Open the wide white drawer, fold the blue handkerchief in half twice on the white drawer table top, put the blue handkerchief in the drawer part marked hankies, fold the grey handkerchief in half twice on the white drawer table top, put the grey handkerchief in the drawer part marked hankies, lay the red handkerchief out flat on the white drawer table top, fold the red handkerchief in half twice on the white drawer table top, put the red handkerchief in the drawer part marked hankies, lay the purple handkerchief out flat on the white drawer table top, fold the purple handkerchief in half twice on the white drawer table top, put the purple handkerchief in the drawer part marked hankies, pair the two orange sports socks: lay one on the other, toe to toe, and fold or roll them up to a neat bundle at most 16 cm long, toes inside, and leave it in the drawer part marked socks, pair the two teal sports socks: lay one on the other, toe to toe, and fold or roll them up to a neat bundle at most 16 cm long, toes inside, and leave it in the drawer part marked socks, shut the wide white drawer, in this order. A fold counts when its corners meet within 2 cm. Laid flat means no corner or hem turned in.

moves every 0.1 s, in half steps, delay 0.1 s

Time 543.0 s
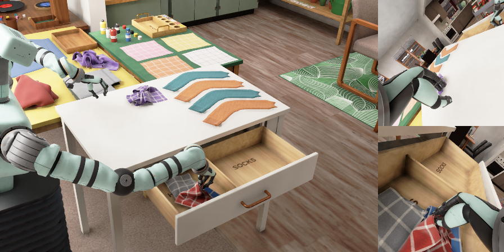C533 R518775560477597505589519541000t513532605i523541605m503539605e445723503 L405724651525596508408526470023t513478605i518443605m503443605e302673668

R500504500504494491500
R498504499504494493500
R495502497503496495500
R493498496
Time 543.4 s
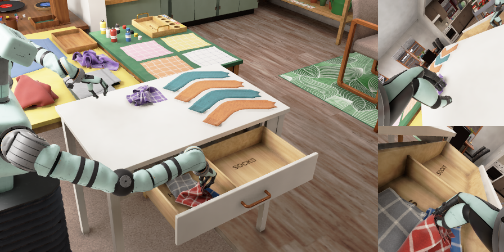C533 R520776561481598506588514545000t513532605i523541605m503539605e445725503 L405724651525596508408526470023t513478605i518443605m503443605e302673668

hold
R491496496500500500500
hold
Rm501494497
R495496497504500497500t500512495i494494497m500500499
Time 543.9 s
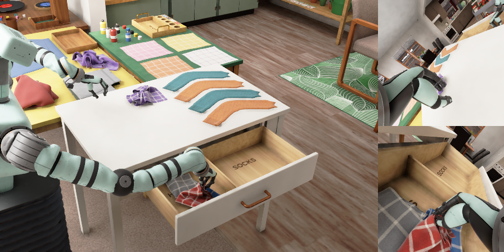C533 R520777562482598506588513546000t513532605i523541605m503539605e445725504 L405724651525596508408526470023t513478605i518443605m503443605e302673668

R497496501504498496500t500498498i495507500m500511500
R495496502504496496500t499489499i497514500m500517500
R494494504505496494500t500486500i499516500m501515500
R494496504505498494500i499513500m500511500
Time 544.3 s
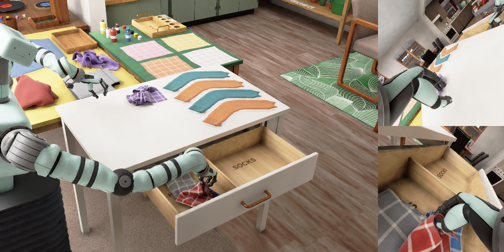C533 R521776563485598509587509549016t513525604i519553605m503554605e444725504 L405724651525596508408526470023t513478605i518443605m503443605e302673668

R495496502505498494500t500495501i499506500m500505500
R495494502505498494500
R492494503504498496500i500499500
R491496504506498496500
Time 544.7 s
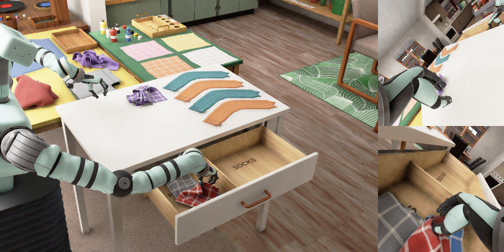C533 R521776565488599512586504550027t513520605i518559605m503559605e444726504 L405724650525596508408526470023t513478605i518443605m503443605e302673668

R491496504507498495500
hold
hold
hold
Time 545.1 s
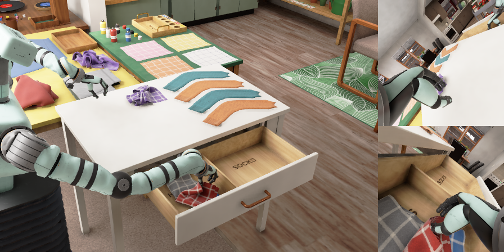C533 R521776567490598515586501551026t513520605i518558605m503559605e443728504 L405724651525596508408526470023t513478605i518443605m503443605e302673668

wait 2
R488496496
R486496497
R483498498502498501500
R482498500
R482498500504498502500
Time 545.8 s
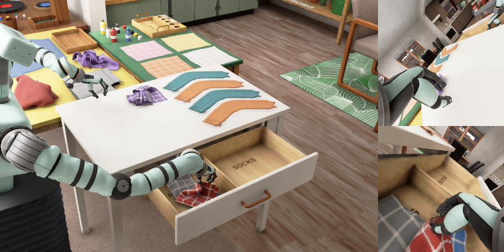C533 R520776567490598515585501552026t513520605i518558605m503559605e442729503 L405724651525596508408526470023t513478605i518443605m503443605e302673668

R480500499
R480500499503498499500
R482498500503498499500
R482500500504498502500
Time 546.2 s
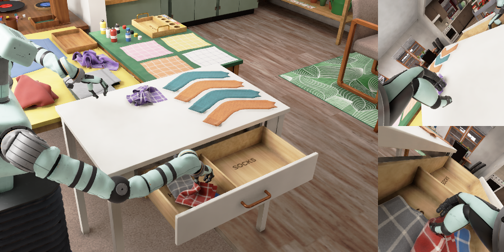C533 R517777568489598516585500553026t513520605i518558605m503559605e441731501 L405724651525596508408526470023t513478605i518443605m503443605e302673668

R482500500504498502500
R484500501504498502500
R483498503
R481500502504500502500
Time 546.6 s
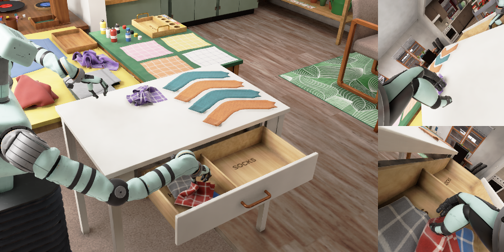C533 R514777569488598518584500555026t513520605i518558605m503559605e440732500 L405724651525596508408526470023t513478605i518443605m503443605e302673668

R482500500504500502500
R483500503504498502500
R485500504
R487498500502500501500
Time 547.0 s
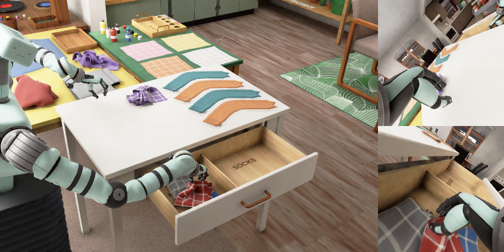C533 R511778570487597520583500555026t513520605i518558605m503559605e439734499 L405724650525596508408526470023t513478605i518443605m503443605e302673668

R489498499502500501500
hold
hold
hold
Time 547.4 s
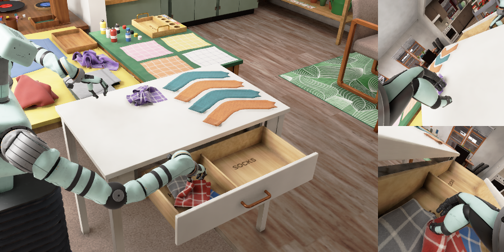C533 R510778571486597521583500556026t513520605i518558605m503559605e439735499 L405724651525596508408526470023t513478605i518443605m503443605e302673668

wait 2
R491498496
R488498496503500499500
R485498499
R482496500502500501500
R482498500
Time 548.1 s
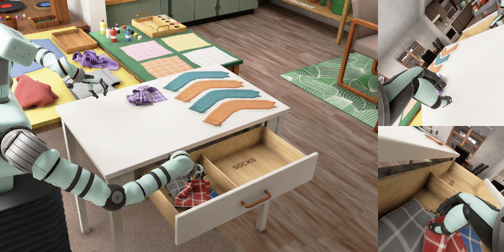C533 R509778571486597522583499556026t513520605i518558605m503559605e438736498 L405724650525596508408526470023t513478605i518443605m503443605e302673668

R483498498502500501500e496502530
R482498500504502502500e494504530
R482500500e496502530
R482500500502500501500
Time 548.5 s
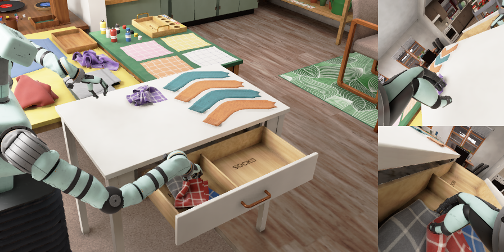C533 R505777572485596523583499556026t513520605i518558605m503559605e436739497 L405724651525596508408526470023t513478605i518443605m503443605e302673668

R483498498504498502500
R485498499
R485500499
R482500500502500501500
